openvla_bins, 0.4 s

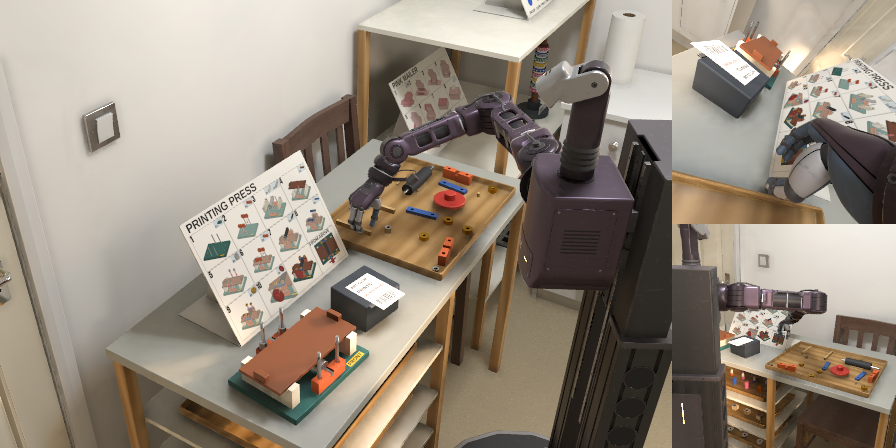R 74 5 1908, -1 84 54, -78 34 -53, 29, tips 13 18 104, 20 60 105, 6 60 105, -9 33 55, -18 33 50. Base. Camera 1153, 0 -84 -55

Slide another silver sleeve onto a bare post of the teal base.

163 109 188 129 123 124 93 128 128 128 128 128 128 128 128 128 128 128 128 128 128 128 128 128 128
